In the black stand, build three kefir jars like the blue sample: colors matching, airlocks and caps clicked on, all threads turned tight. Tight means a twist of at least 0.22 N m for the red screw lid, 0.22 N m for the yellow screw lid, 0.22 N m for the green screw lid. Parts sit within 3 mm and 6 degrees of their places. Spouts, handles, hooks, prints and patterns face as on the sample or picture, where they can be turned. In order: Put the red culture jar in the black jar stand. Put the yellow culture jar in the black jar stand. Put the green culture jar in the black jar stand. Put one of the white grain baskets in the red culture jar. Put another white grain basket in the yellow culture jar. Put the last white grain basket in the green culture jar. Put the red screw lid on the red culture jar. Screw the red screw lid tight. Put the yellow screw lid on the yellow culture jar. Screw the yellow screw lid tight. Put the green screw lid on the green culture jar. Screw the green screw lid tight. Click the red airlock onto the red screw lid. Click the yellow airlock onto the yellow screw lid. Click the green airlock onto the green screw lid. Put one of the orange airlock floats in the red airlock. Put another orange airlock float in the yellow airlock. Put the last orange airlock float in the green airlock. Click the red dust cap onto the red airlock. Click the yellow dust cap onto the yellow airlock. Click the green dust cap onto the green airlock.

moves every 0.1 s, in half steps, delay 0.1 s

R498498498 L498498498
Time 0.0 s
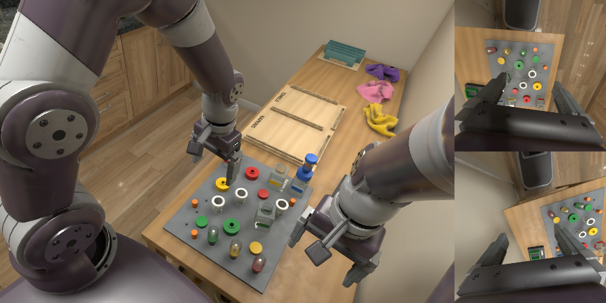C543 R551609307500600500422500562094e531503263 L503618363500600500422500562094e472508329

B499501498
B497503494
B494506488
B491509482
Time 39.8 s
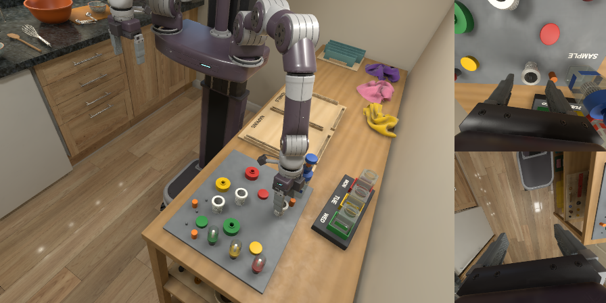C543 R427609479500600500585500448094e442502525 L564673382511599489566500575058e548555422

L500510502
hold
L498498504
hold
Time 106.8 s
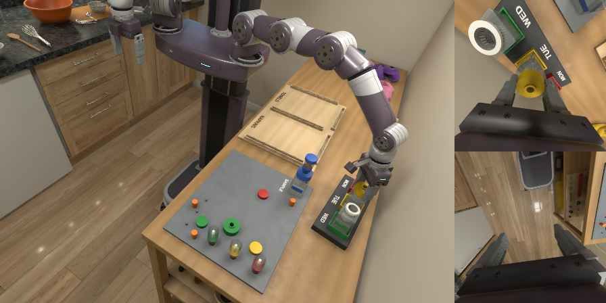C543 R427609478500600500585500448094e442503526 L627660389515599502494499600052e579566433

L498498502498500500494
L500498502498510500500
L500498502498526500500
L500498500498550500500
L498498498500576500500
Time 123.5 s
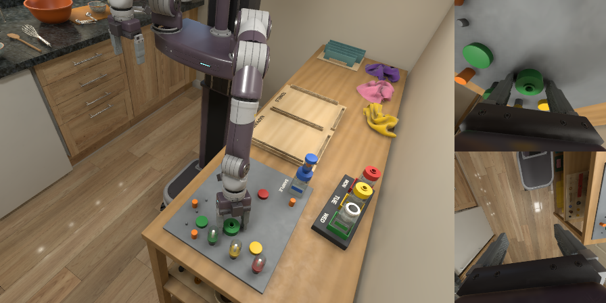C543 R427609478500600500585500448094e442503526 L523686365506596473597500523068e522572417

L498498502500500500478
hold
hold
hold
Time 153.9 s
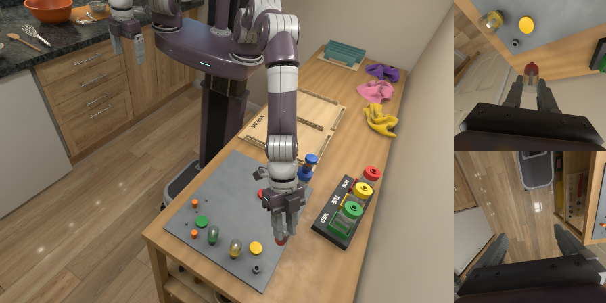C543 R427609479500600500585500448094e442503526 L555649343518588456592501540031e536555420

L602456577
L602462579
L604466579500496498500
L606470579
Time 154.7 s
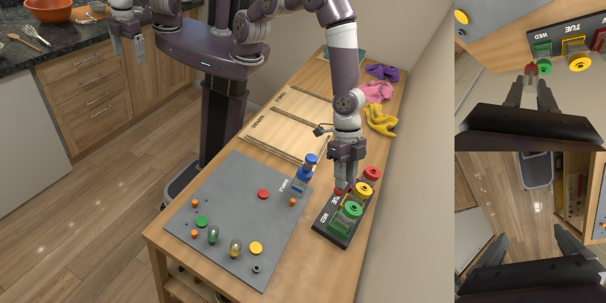C543 R427609478500600500585500448094e442503526 L600635377520588458590500544031e561533439

L606486583500496500500
L606492583
L606496581500496498500
L600504577
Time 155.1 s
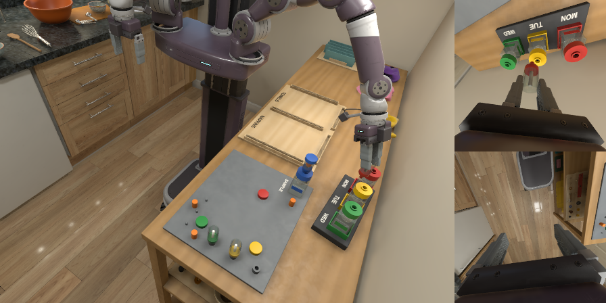C543 R427609479500600500585500448094e442503526 L624633394521588458589501545031e574533450

L589510570
L567516553500498498500
L539520530
L515516513500498500500
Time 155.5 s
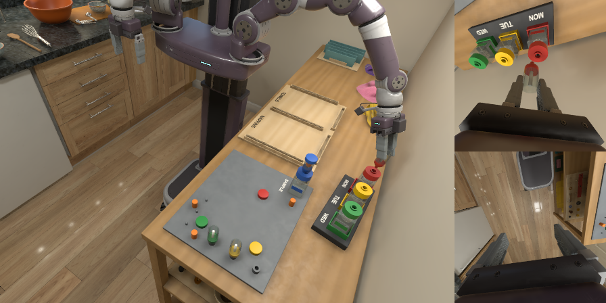C543 R427609479500600500585500448094e442503526 L641636407522588458589500547031e584538458

L502508506
L498504502
hold
hold
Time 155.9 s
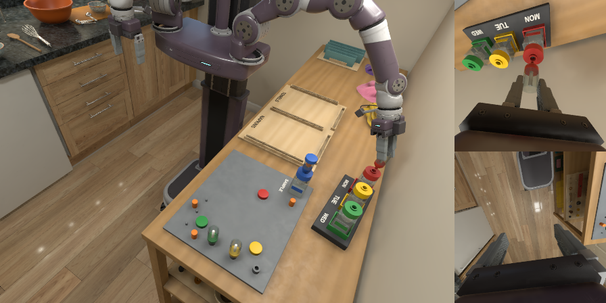C543 R427609479500600500585500448094e442503526 L643638408522588458588501547031e586541459

L498498500
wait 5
L496498500
hold
hold
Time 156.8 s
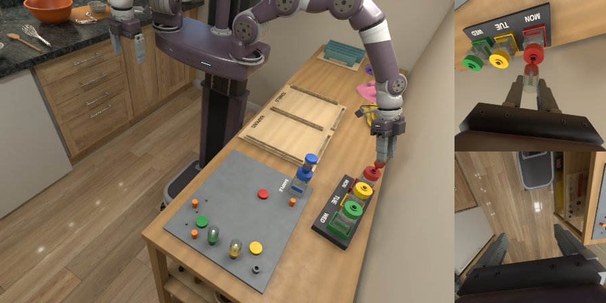C543 R427609479500600500585500448094e442503526 L642639408522588458588501547031e586541459

hold
L498500502
L498504502
L500510504
L500516504
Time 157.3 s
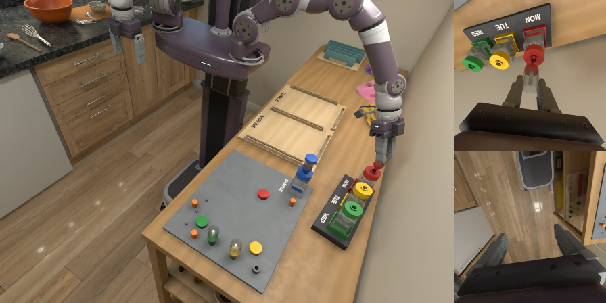C543 R427609479500600500585500448094e442503526 L642640408522588458588500547031e586541458

L498518504
L498520502
L498520500
L498520498
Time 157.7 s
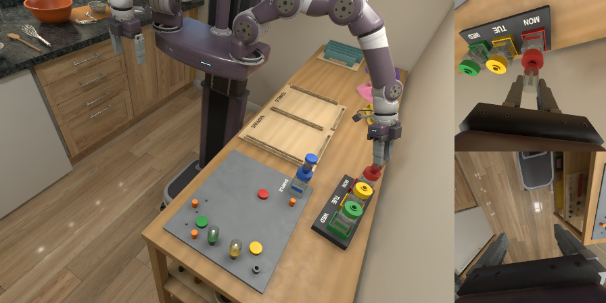C543 R427609479500600500585500448094e442503526 L643644408522588458588500547031e587544458

L498524498
L500532496500500500500
L500536496
L500536496
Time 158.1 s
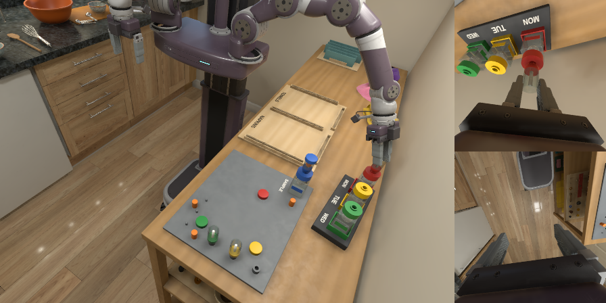C543 R426609480500600499585499448094e442503526 L642644408523587457588500547031e588546458

L502538496
L500536496
L500528496
L500520498
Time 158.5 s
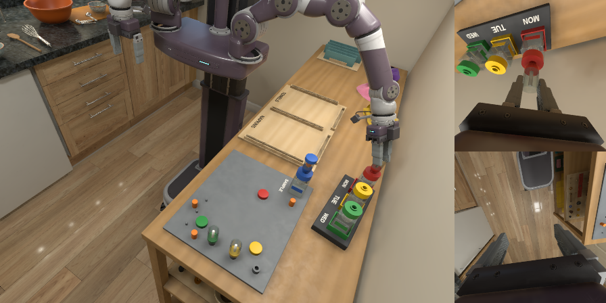C543 R426609480500600500585499448094e442503526 L642644408524587457588499547031e588546458

L498512500
L498504500
L498502500
hold
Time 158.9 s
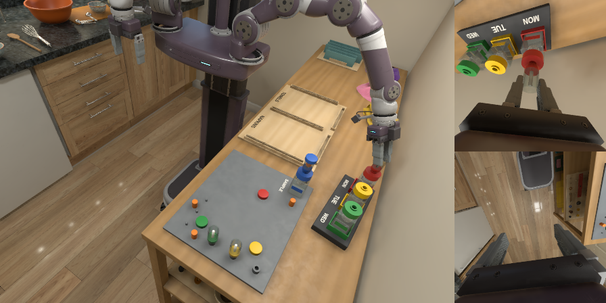C543 R427609479500600500585500448094e442503526 L643644408523588458588500547031e587545458

hold
L498498502500500500500
hold
hold
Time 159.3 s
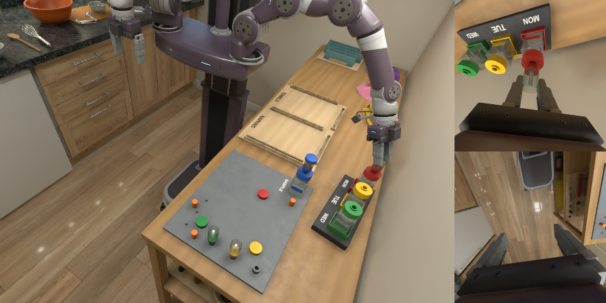C543 R427609479500600500585500448094e442503526 L643644408523588458588500547031e587545458

hold
L498498502500500500518
hold
hold
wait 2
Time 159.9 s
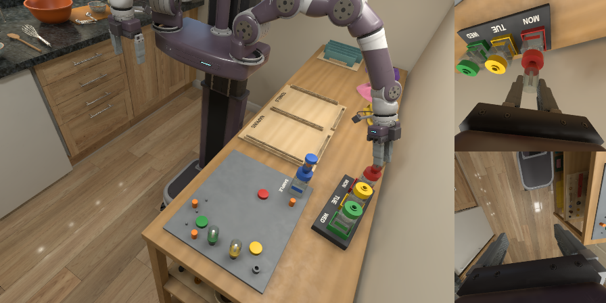C543 R427609479500600500585500448094e442503526 L643644408523588458588500547031e587545458

hold
L498496502
L496486502
L494470502
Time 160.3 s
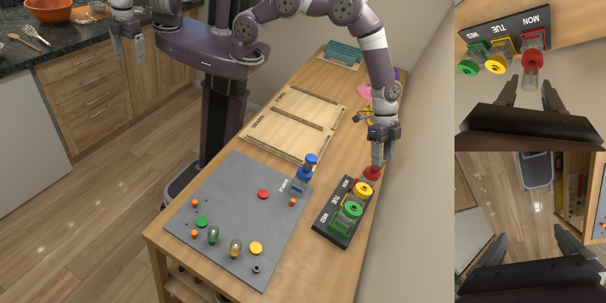C543 R427609479500600500585500448094e442503526 L643644408523588458588500547049e587545458

L490446498502500502500
L484424493
L453432476
L414456456502502502500
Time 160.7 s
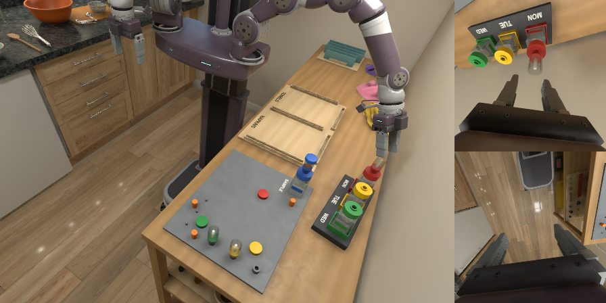C543 R427609479500600500585500448094e442503526 L640631407522588459588500548049e584537459

L389480441504502502500
L379500434506502502500
L377516432506504504500
L377522432506504506500
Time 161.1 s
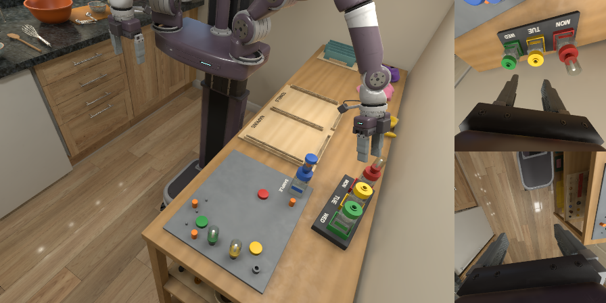C543 R427609479500600500585500448094e442503526 L616629393521590461589499546049e571528452

L377528434506502504500
L377532436504502504500
L377534436504504504500
L379536436506504504500
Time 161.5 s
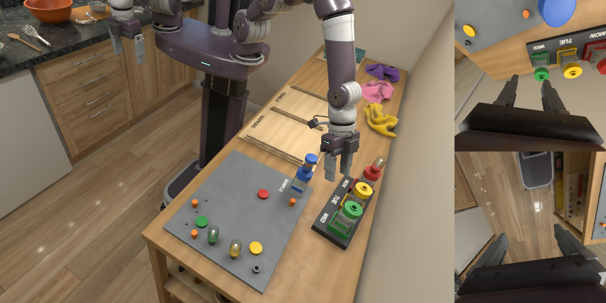C543 R427609478500600500585500448094e442503526 L589635379518592465590500544049e559529440

L377540436506502504500
L379542436504502504500
L381544438504504504500
L381546440504504504500
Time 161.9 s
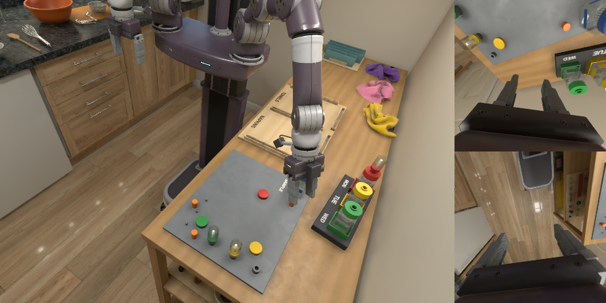C543 R427609478500600500585500448094e442503526 L563645364515594469590499543049e545538429

L381548440504502504500
L383548440504502504500
L391550443504504504500
L404548451502504504500
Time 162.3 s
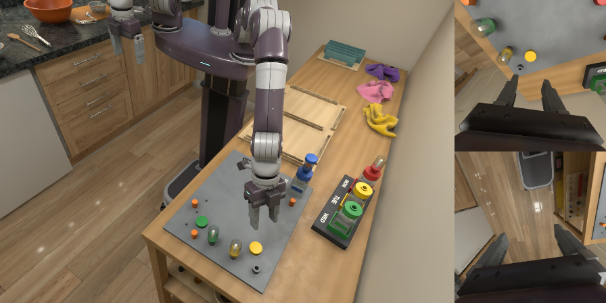C543 R427609478500600500585500448094e442503526 L538656350513596473591499541049e531553419

L430540465
L457528480500502502500
L482516491
L494508500
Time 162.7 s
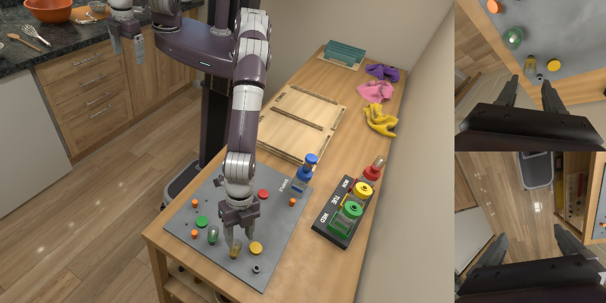C543 R427609478500600500585500448094e442503526 L524664343512596475592499540049e522569415

L500502502
L500500502
hold
hold
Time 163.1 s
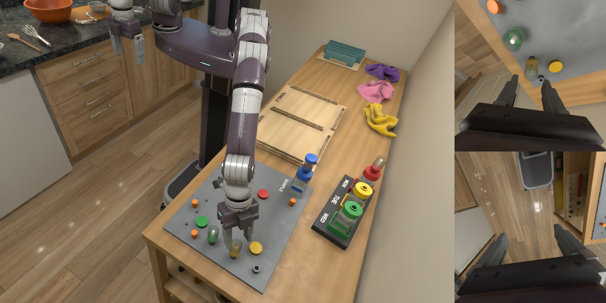C543 R427609478500600500585500448094e442503526 L524665343511596475592500539049e522571415

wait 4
L502496504
hold
hold
hold
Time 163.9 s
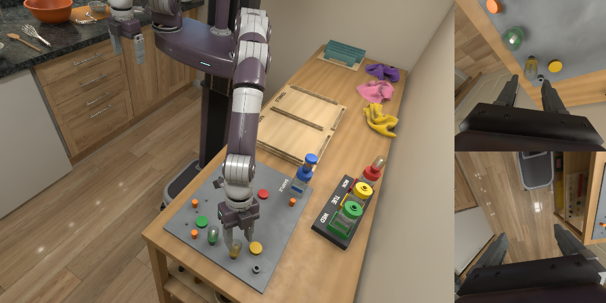C543 R427609478500600500585500448094e442503526 L525665343511596475592500539049e522571415

L500512504
L500528502
L500536502
L500534502
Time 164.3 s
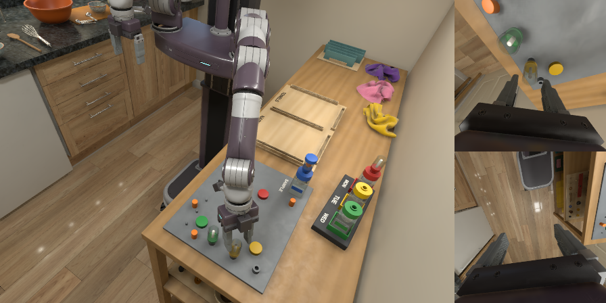C543 R427609478500600500585500448094e442503526 L525669343511596475592500540049e522574415

L500524504
L500510504
hold
hold
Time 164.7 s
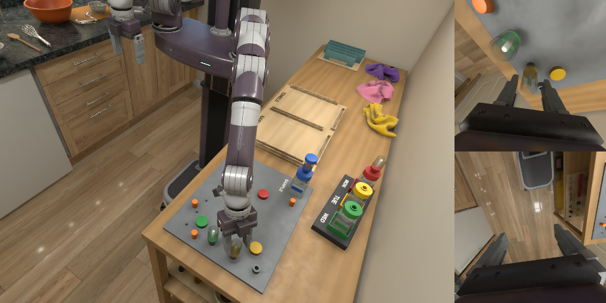C543 R427609478500600500585500448094e442503526 L525674343511596475592500540049e522579415

hold
hold
L498498502500500500469
hold
L500498504
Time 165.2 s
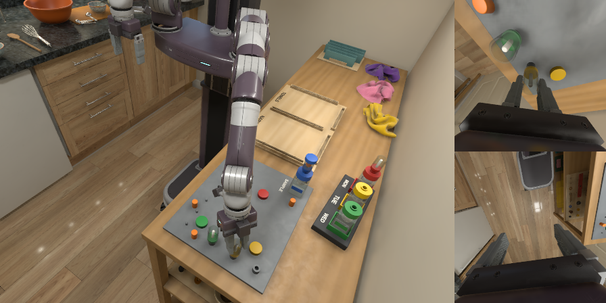C543 R427609478500600500585500448094e442503526 L525674343511596475592500539031e522580415

hold
L500490504
L500476504
L504450504
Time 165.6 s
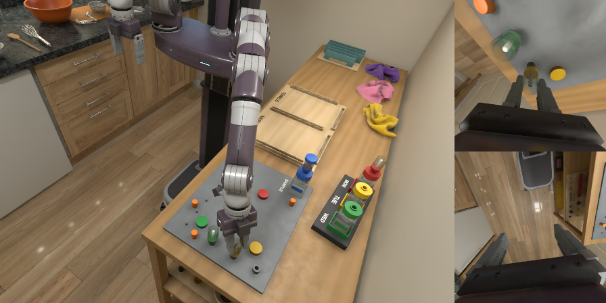C543 R427609478500600500585500448094e442503526 L525673343511596475592500539031e522579415

L512422507
L535410518
L566414533
L592426544
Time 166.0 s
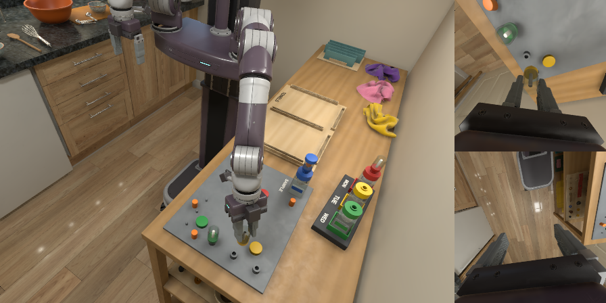C543 R427609478500600500585500448094e442503526 L530657345511596474592500539031e524564416

L604440549
L613450553
L615458553
L617466554
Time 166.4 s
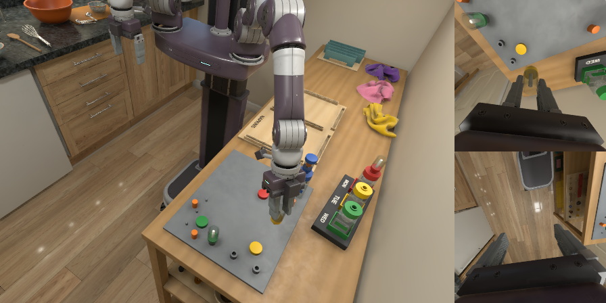C543 R427609478500600500585500448094e442503526 L553645356511596474592500539031e537546422

L617470554
L619474556
L621476556
L619480554
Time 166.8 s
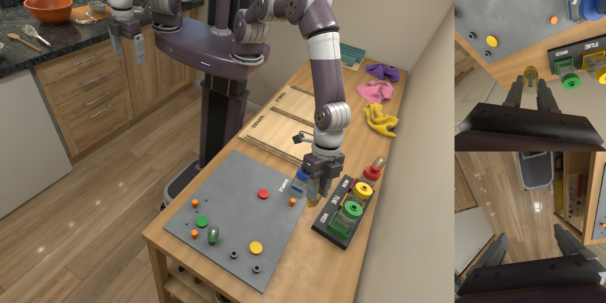C543 R427609478500600500585500448094e442503526 L579639367511596474592500539031e551539430

L619484556
L621486556
L621490556
L613496553
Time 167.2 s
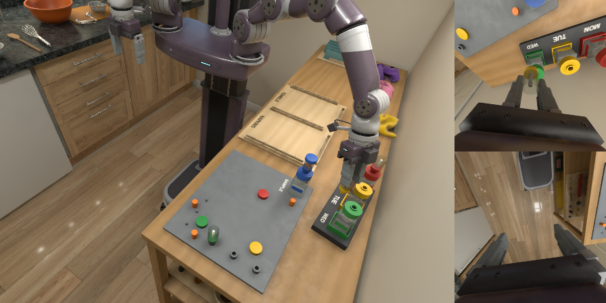C543 R427609478500600500585500448094e442503526 L605636379510596475592500539031e566538437

L600500547
L578504538
L549508524
L523508513
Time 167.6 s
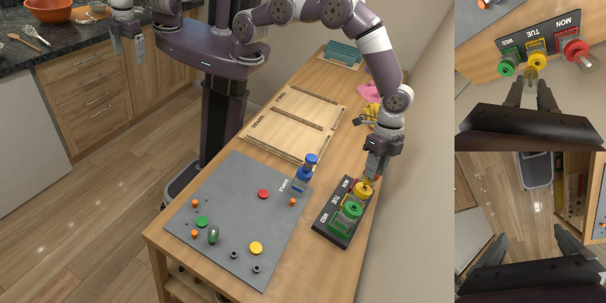C543 R427609479500600500585500448094e442503526 L625637388511596475592500540031e577543443

L506506506
L500502502
L498500502
hold
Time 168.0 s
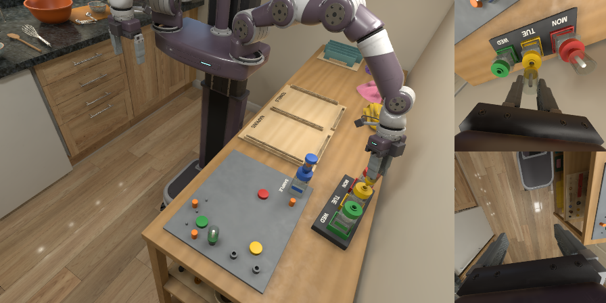C543 R427609479500600500585500448094e442503526 L627639388511596475592500540031e579545443

hold
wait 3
L498498500
hold
hold
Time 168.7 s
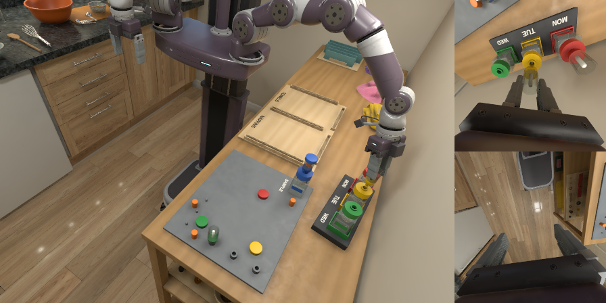C543 R427609479500600500585500448094e442503526 L627639388511596475592500540031e579545443

hold
L498500502
L498504504
L498510504
L498516504
L500520502
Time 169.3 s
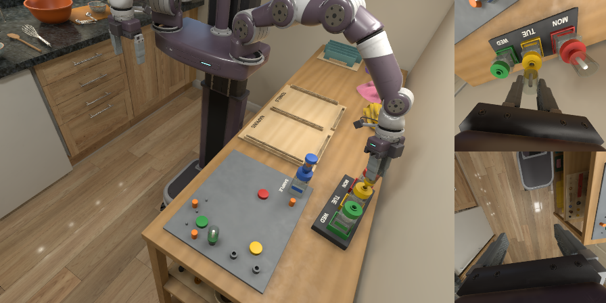C543 R427609479500600500585500448094e442503526 L627641388511596475592500540031e580546443

L500520502
L498520502
L498520500
L498524500
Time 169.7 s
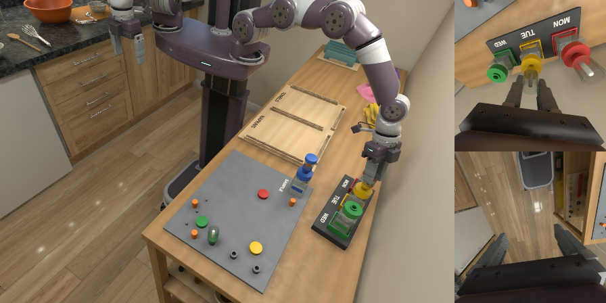C543 R427609479500600500585500448094e442503526 L627645388511596475592500540031e580548442

L498532500
L500536500
L500538498
hold
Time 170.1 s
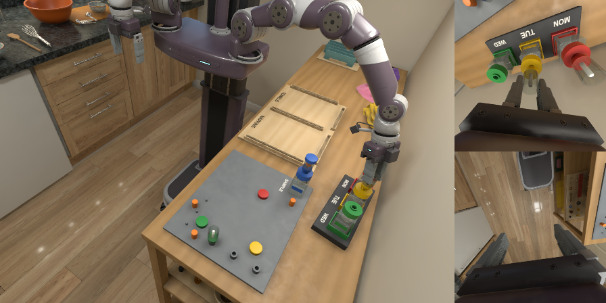C543 R426609480500600499585499448094e442503526 L627645389512596474592499540031e581550442

hold
L500530500
L498520500
L498510500
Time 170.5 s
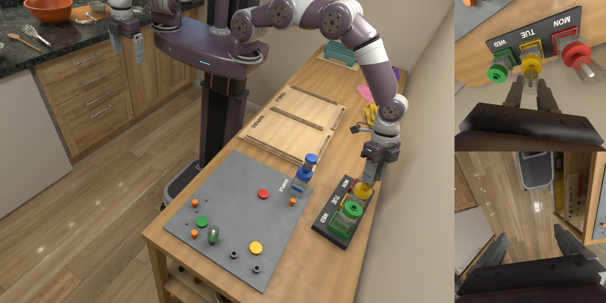C543 R426609480500600499585499448094e442503526 L627645389512596474592499540031e581550442

L498502502
L498500502
hold
hold
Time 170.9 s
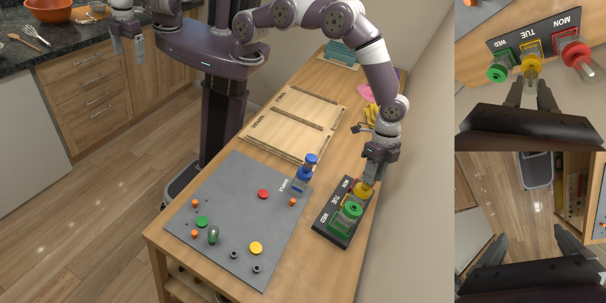C543 R427609478500600500585500448094e442503526 L627645388511596475592500540031e580549442

L498496502
L498496502500500500500
hold
hold
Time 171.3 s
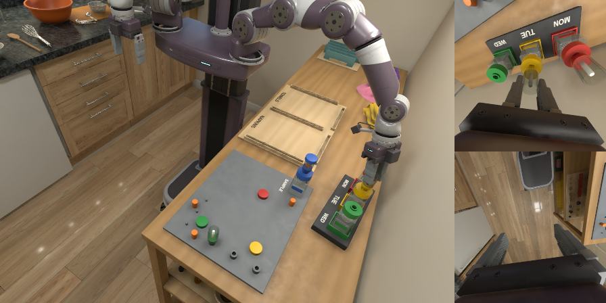C543 R427609478500600500585500448094e442503526 L627645388511596475592500540031e580549442

L498496502500500500518
hold
hold
hold
